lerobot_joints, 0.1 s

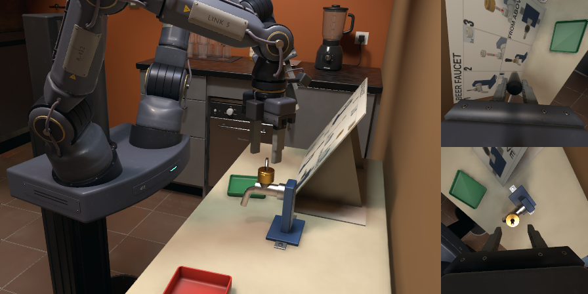R joints -15 35 13 85 -28 70 156, 492 -67 184, 3 -1 -100, 89 -46 3, 56. L joints -63 -2 -49 115 -42 53 141, 430 246 251, 43 13 -89, -84 -31 -45, 30. Torso joints 519. Base. Camera 753 -802 491, -42 83 -36, 89 46 3
{"right_j1.pos": -15.5, "right_j2.pos": 35.5, "right_j3.pos": 12.6, "right_j4.pos": 85.1, "right_j5.pos": -27.8, "right_j6.pos": 70.5, "right_j7.pos": 155.5, "right_grip.pos": 51, "left_j1.pos": -63.4, "left_j2.pos": -1.8, "left_j3.pos": -49.4, "left_j4.pos": 114.6, "left_j5.pos": -42.3, "left_j6.pos": 53.4, "left_j7.pos": 141.3, "left_grip.pos": 27, "t1.pos": 518.6, "forward.pos": 0.0, "left.pos": 0.0, "turn_left.pos": 0.0}

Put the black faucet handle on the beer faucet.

{"right_j1.pos": -13.8, "right_j2.pos": 27.1, "right_j3.pos": 10.6, "right_j4.pos": 93.4, "right_j5.pos": -31.3, "right_j6.pos": 65.6, "right_j7.pos": 154.3, "right_grip.pos": 51, "left_j1.pos": -63.3, "left_j2.pos": 8.8, "left_j3.pos": -47.2, "left_j4.pos": 108.8, "left_j5.pos": -29.6, "left_j6.pos": 54.6, "left_j7.pos": 142.6, "left_grip.pos": 20, "t1.pos": 518.5, "forward.pos": -0.1, "left.pos": 0.0, "turn_left.pos": 0.0}
